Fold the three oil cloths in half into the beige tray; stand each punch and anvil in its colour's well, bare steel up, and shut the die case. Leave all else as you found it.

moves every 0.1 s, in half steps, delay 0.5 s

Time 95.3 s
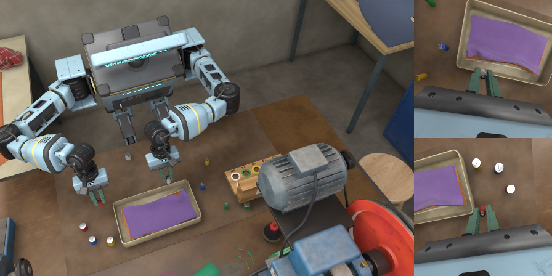C551 R404784410509596475406500465015e331745451 L464785433509597476406500465015e522738493

B504539500
B504539500
B504539500
B504538500
B504536500
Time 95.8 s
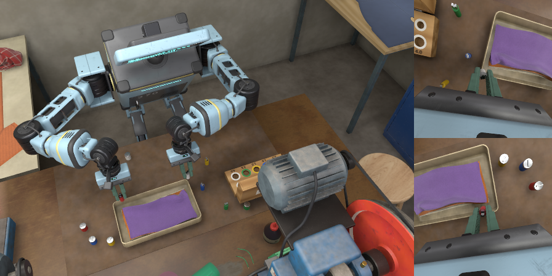C551 R423784415509596475406500465015e350745456 L483785438509597476406500465015e542738498

B504535501
B503533501
B503531500
B503528500
B503526500
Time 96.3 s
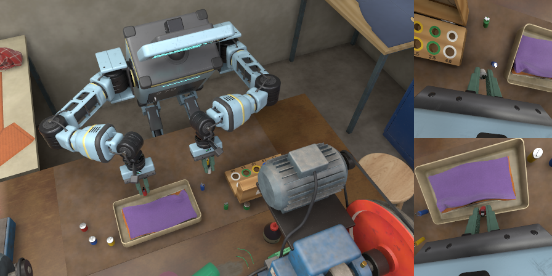C551 R444784420509596475406500465015e370745461 L503785443509597476406500465015e562738503

B502522500
B502519500
B502515500
B501511500
B501507500
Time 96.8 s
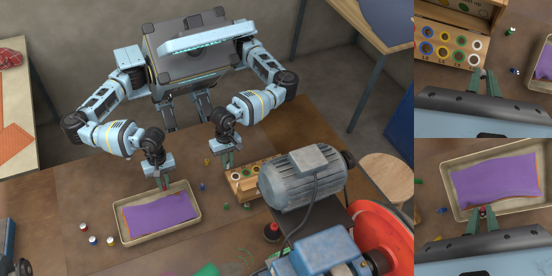C551 R460784425509596475406500465015e386745465 L520785447509597476406500465015e577738507

hold
hold
hold
hold
hold
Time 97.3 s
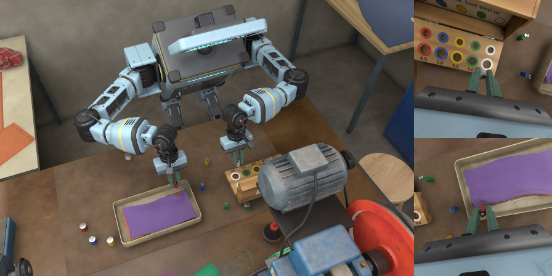C551 R468784427509596475406500465015e393745467 L528785450509597476406500465015e585738509

L502504490
L500510478
L499516468
L500520460
L502520456
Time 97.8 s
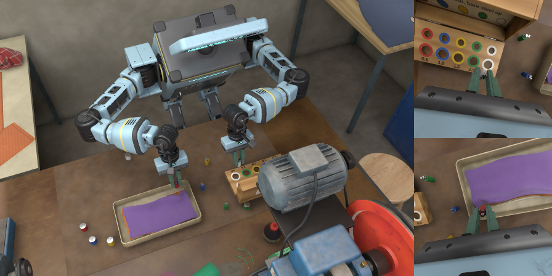C551 R468784427509596475406500465015e393745467 L528785450509597476406500465015e585738509

L502520456
L501524464
L500528477
L499526485
L500520489
